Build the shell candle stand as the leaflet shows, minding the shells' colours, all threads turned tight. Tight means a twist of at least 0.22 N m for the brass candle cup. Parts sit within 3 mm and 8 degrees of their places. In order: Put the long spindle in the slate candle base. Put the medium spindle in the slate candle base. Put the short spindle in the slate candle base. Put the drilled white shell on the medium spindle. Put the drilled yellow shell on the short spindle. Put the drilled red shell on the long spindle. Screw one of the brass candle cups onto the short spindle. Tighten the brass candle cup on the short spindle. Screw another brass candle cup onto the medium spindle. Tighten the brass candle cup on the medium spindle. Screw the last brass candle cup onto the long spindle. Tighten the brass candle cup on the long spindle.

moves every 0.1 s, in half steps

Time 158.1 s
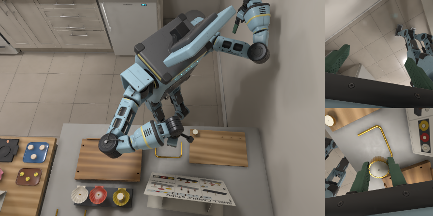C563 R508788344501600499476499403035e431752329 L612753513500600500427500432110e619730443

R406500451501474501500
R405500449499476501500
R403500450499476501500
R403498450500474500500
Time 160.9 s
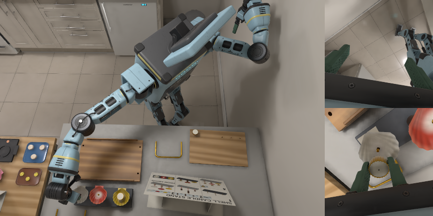C563 R381808278501600499592499462035e399749353 L612753513500600500427500432110e618730443

hold
hold
R505500509
R509502516
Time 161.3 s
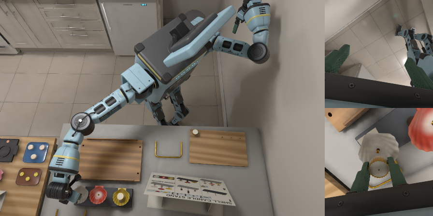C563 R382808278501600499592499462035e398749354 L612753513500600500427500432110e618730443

R509506519
R506510516
R504512510501500499500
R503514503
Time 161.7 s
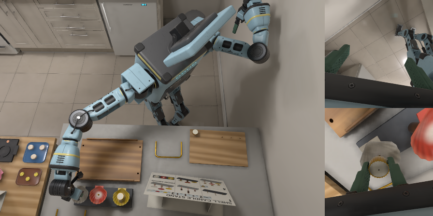C563 R383811281501600500592499462035e396748357 L612753513500600500427500432110e618730443

R501514499
R501514499501500501500
R500514500
R500512500
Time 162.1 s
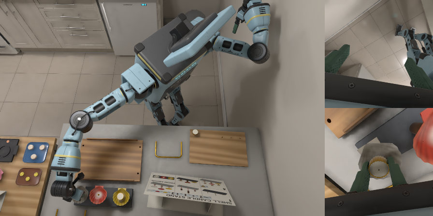C563 R383814281501600500592500462035e396749356 L612753513500600500427500432110e618730443

hold
hold
hold
R500504500500544500490e499508501
R501504499500590500500
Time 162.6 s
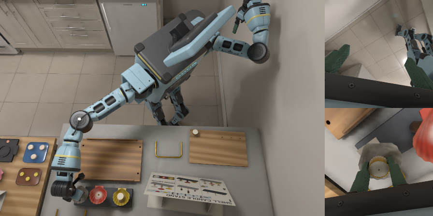C563 R383814281501600500591500459035e396749356 L612753513500600500427500432110e618730443

R501504499500608500500
R501504499500610500500
R501504499500610500500
R501504499500610500500
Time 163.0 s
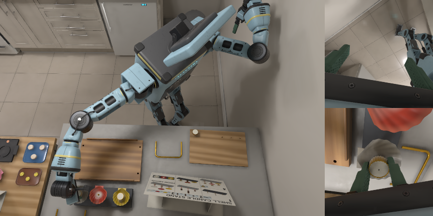C563 R383814281501600500526500403035e396749356 L612753513500600500427500432110e618730443

R501504499500612500500e500502500
R501504499500612500500
R501504499500610500500
R501504499500610500500
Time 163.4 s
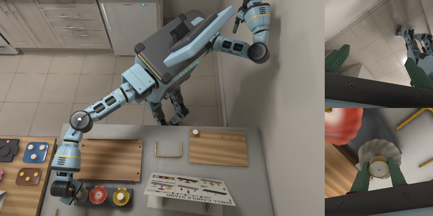C563 R383814281501600500447501415035e396749356 L612753513500600500427500432110e619730443

R501504499500610500500e499502501
R501504499500610500500
R501504499500612500500
R501504499500610500500
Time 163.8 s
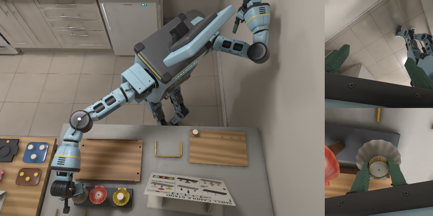C563 R383814281501600499402501479035e396748356 L612753513500600500427500432110e618730443

R501504499500610500500
R501504499500612500500e500502500
R501504499500612500500
R501504499500610500500
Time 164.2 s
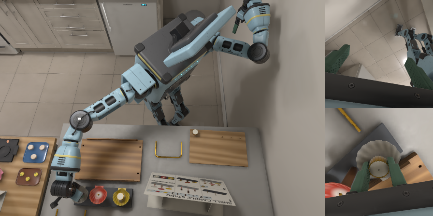C563 R383814281501600499418501557035e396748356 L612753513500600500427500432110e619730443

R500504500500610500500
R501504499500610500500e500502500
R501504499500610500500
R501504499500610500500
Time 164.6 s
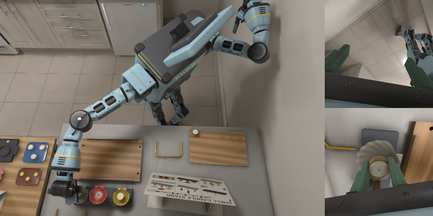C563 R383814281500600499484501599035e396748356 L612753513500600500427500432110e619730443

R501504499500612500500
R501504499500612500500e500506500
R503504500500610500500
R503504500500610500500
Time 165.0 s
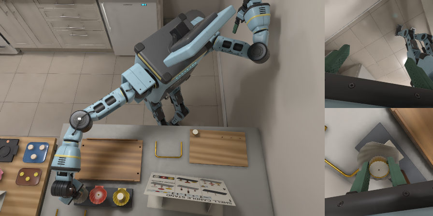C563 R383814281500600500553500585035e396748356 L612753513500600500427500432110e618730443

R501504499500612500500
R501504499500604500510
R501504499500564500509
R500502500500524500500
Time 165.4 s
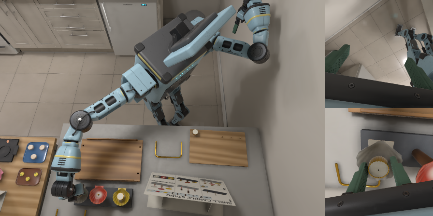C563 R383815281500600500597500523044e397747356 L612753513500600500427500432110e618730443

hold
R499498501500492500500
R500500500500454500500
R500500500500414500500
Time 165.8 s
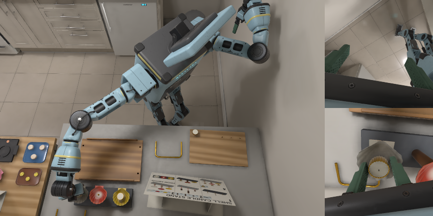C563 R383814281500600500594500534044e397747356 L612753513500600500427500432110e618730443

R500500500500394500500e497506503
R500500500500392500500
R501500499500390500500
R500500500500390500500
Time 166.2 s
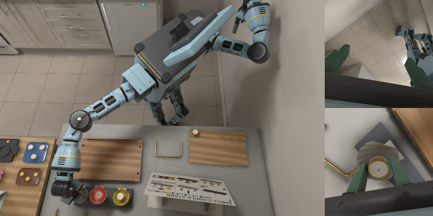C563 R383814281500600499541500591044e396747356 L612753513500600500427500432110e618730443

R500500500500390500500
R500500500500390500500e499506501
R500500500500392500500
R500500500500392500500
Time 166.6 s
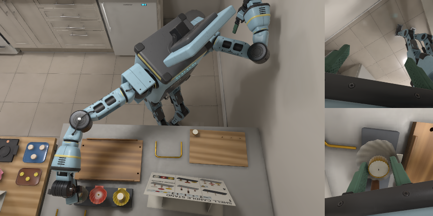C563 R383814281501600499462501593044e396748356 L612753513500600500427500432110e618730443

R500500500500390500500
R501500499500390500500
R501500499500390500500e500506500
R500500500500390500500
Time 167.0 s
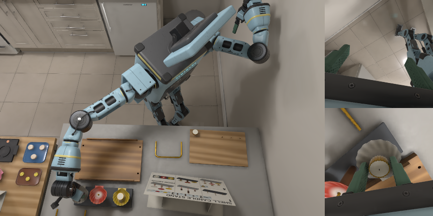C563 R383814281501600500407501536044e396748356 L612753513500600500427500432110e618730443

R500500500500392500500
R500500500500390500500
R500500500500390500500
R500500500500390500500e499508501
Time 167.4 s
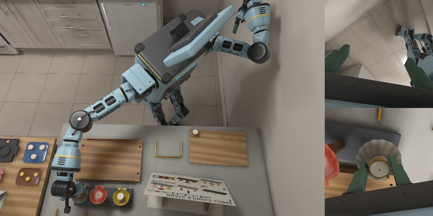C563 R383814281501600500409501458044e396748356 L612753513500600500427500432110e619730443

R500500500500390500500
R500500500500390500500
R500500500500392500500
R500498500500390500500
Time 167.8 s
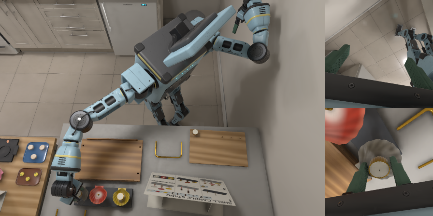C563 R383814281501600500459500409044e396749356 L612753513500600500427500432110e618730443

R500500500500390500500
R500500500501390499500e503504497
R500500500501390499500
R500500500500392500500
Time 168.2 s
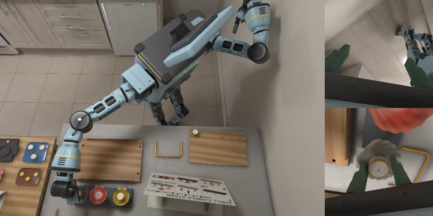C563 R383814281501600500547500412044e396749356 L612753513500600500427500432110e619730443

R500498500500392500500
R500500500500398500500e499508501
R500500500500434500500
hold
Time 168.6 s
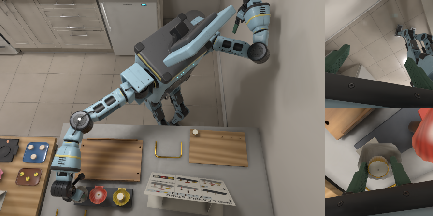C563 R383814281501600500592499461044e396750356 L612753513500600500427500432110e618729443

hold
R500500500500500500486
hold
hold
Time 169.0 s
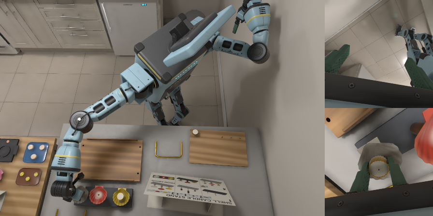C563 R383814281501600500593499462035e396750356 L612753513500600500427500432110e618730443

hold
hold
R501500499500500500490
hold
hold
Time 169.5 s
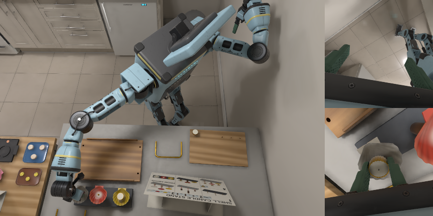C563 R383814281501600500593499462035e396750356 L612753513500600500427500432110e618730443

R501500499500546500500
R501500499500590500500
R501500499500610500500
R501500499500608500500
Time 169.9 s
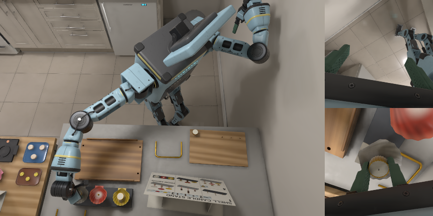C563 R383814281501600500553500415035e396749356 L612753513500600500427500432110e618730443

R501500499500608500500
R501500499500610500500e500502503
R500500500500612500500
R500500500500608500500
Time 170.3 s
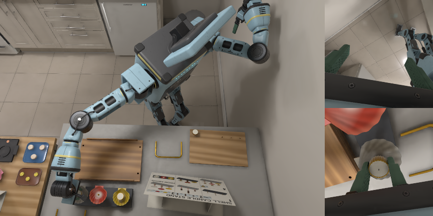C563 R383814281501600500475500403035e396749356 L612753513500600500427500432110e619730443

R500500500500610500500
R501500499500610500500
R501500499500610500500e499506501
R501500499500610500500
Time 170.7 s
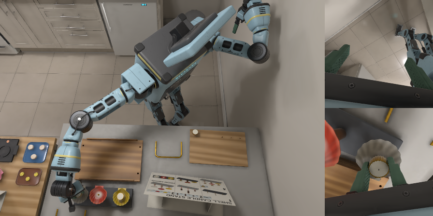C563 R383814281501600499413501451035e396749356 L612753513500600500427500432110e619730443

R500500500500610500500
R500500500500610500500
R500500500500610500500
R501500499500610500500
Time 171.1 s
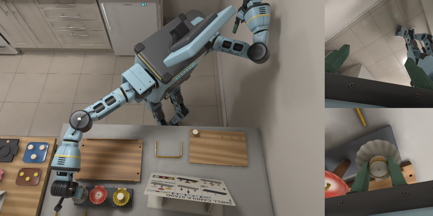C563 R383814281501600499405501530035e396748356 L612753513500600500427500432110e619730443

R503500500500610500500e499504501
R503500500500610500500
R501500501500610500500
R501500501500610500500
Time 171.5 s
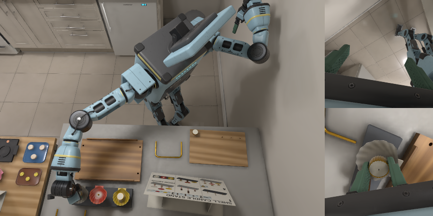C563 R383814281500600499456501590035e396748357 L612753513500600500427500432110e618730443

R501500499500608500500
R501500499500610500500
R501500499500610500500e501504499
R503500500500608500500
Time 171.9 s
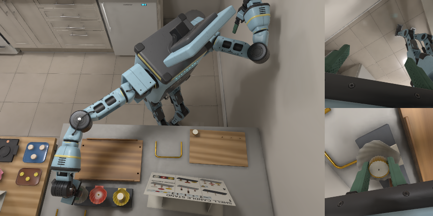C563 R383814281500600500535500594035e396747356 L612753513500600500427500432110e619730443

R501500499500610500500
R501500499500610500500
R501500499500610500500
R501500499500602500510e500504500
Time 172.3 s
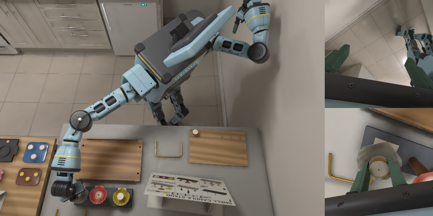C563 R383814281500600500592500540036e397747356 L612753513500600500427500432110e619730443

R501500499500564500509
R500500500500524500500
hold
R499500501500492500500
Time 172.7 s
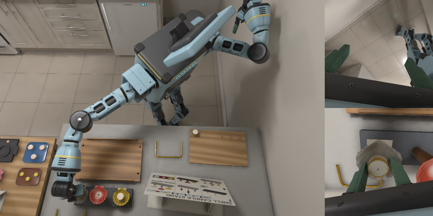C563 R383814281500600500598500522044e397748356 L612753513500600500427500432110e618730443

R499500501500454500500
R500500500500414500500
R500500500500396500500
R500500500500390500500
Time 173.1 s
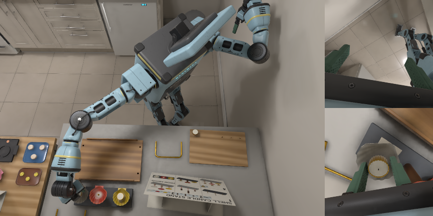C563 R383814281500600500567500574044e397747356 L612753513500600500427500432110e618730443

R500500500500390500500
R500500500500390500500e499506501
R500500500500392500500
R500500500500390500500
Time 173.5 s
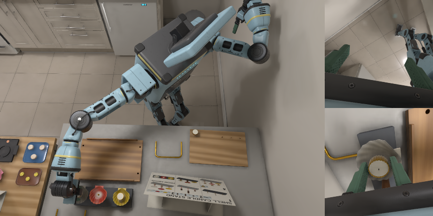C563 R383814281501600499492501600044e396748356 L612753513500600500427500432110e619730443

R500500500500390500500
R500500500500390500500
R500500500500392500500e499506501
R500500500500392500500
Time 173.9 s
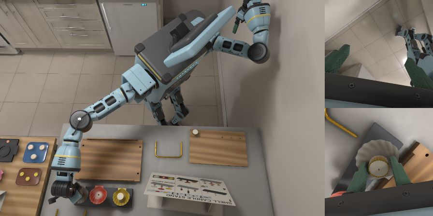C563 R383814281501600499429501571044e396748356 L612753513500600500427500432110e619730443

R500500500500390500500
R500500500500390500500
R500500500500390500500
R500500500500390500500e499508499
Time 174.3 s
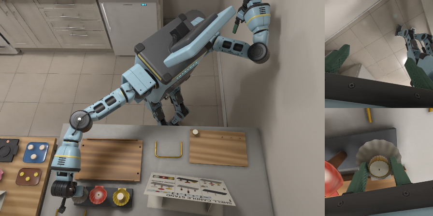C563 R383814281501600500401501487044e396748356 L612753513500600500427500432110e619730443

R500500500500390500500
R501500499500390500500
R500502500500392500500
R500500500500390500500
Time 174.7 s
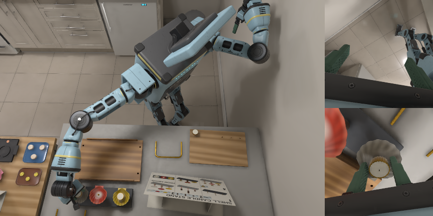C563 R383814281501600500433500426044e396749356 L612753513500600500427500432110e619730443

R500500500500390500500
R500500500500390500500e499508501
R500500500501392499500
R500500500501390499500
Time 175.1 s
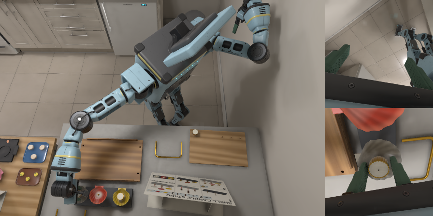C563 R383814281501600500508500400044e396749356 L612753513500600500427500432110e619730443

R500500500500388500500
R500500500500390500500
R499500501500392500500
R500500500500400500500e499506501
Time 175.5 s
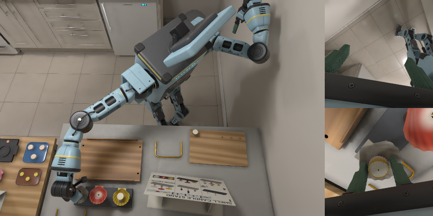C563 R383814281501600500583499445044e396749356 L612753513500600500427500432110e619730443

R500500500500436500500
R500500500500474500500
R500500500
R500498500500502500486
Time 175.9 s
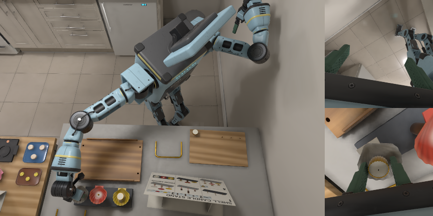C563 R383814281501600500593499463044e396750356 L612753513500600500427500432110e618730443

R500500500
hold
hold
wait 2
R501500499500544500490
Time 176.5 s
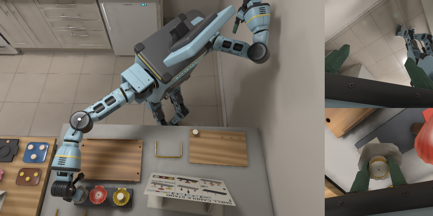C563 R383814281501600500591499459035e396750356 L612753513500600500427500432110e618730443

R501500499500590500500
R501500499500608500500
R501500499500610500500
R500500500500610500500e499504501
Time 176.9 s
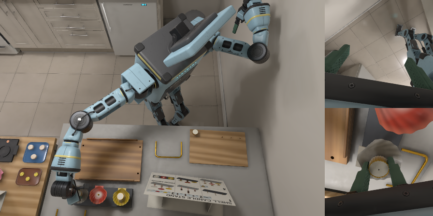C563 R383814281501600500535500406035e396749356 L612753513500600500427500432110e618730443

R500500500500610500500
R500500500500608500500
R500500500500610500500
R500500500500610500500
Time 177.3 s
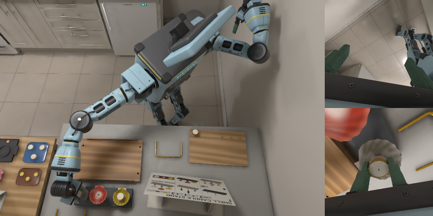C563 R383814281501600500465500406035e396749356 L612753513500600500427500432110e618730443

R500500500500610500500
R500500500500610500500e499504501
R500500500500610500500
R500500500500608500500
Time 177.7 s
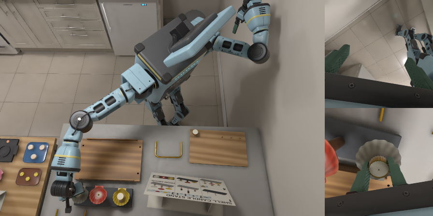C563 R383814281501600499405501470035e396749356 L612753513500600500427500432110e619730443

R501500501500610500500
R501500501500610500500
R503500500500610500500e499504501
R501500501500610500500
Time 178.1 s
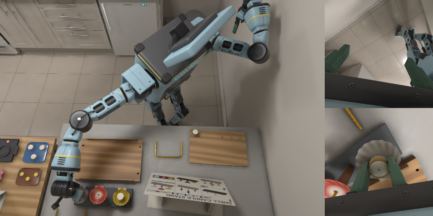C563 R383814281501600499412501548035e396748357 L612753513500600500427500432110e619730443

R503500500500610500500
R501500501500610500500
R503500500500610500500
R503500500500610500500
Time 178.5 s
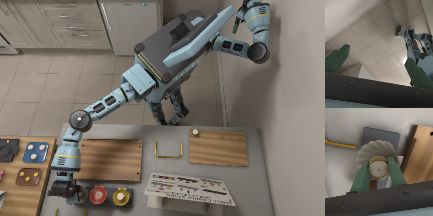C563 R383814281500600499475501597035e396748356 L612753513500600500427500432110e619730443

R503500500500610500500e500504497
R503500500500610500500
R503500500500608500500
R503500500500608500500
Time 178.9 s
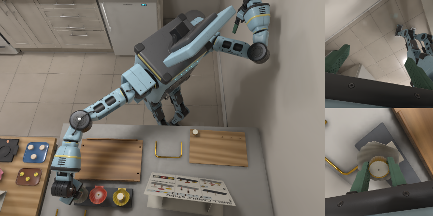C563 R383814281500600500553500585035e396747356 L612753513500600500427500432110e619730443

R501500499500610500500
R501500499500610500500
R501500499500602500510e501502499
R501500499500564500509
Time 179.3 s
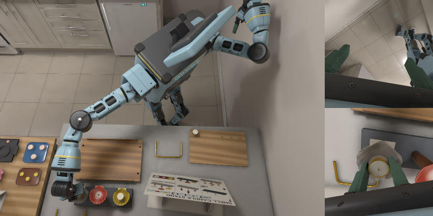C563 R383814281501600500597500525044e397747356 L612753513500600500427500432110e619730443

hold
hold
R499500501500492500500
R499500501500454500500
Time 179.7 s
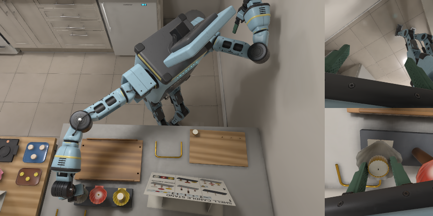C563 R383815281500600500596500527044e397747356 L612753513500600500427500432110e619730443

R500500500500414500500
R500500500500396500500
R500500500500392500500e497508503
R500500500500390500500
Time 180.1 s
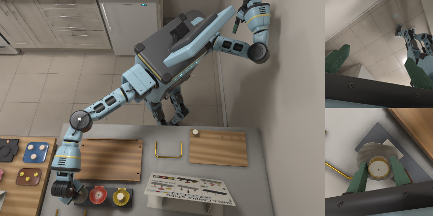C563 R383814281501600500551500586044e396747356 L612753513500600500427500432110e619730443

R501500499500390500500
R500502500500390500500
R500500500500390500500
R500500500500390500500
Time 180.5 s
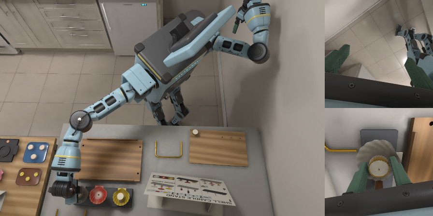C563 R383815281500600500472501596044e396747356 L612753513500600500427500432110e619730443

R500500500500392500500e499506501
R500500500500392500500
R500500500500390500500
R500500500500388500500
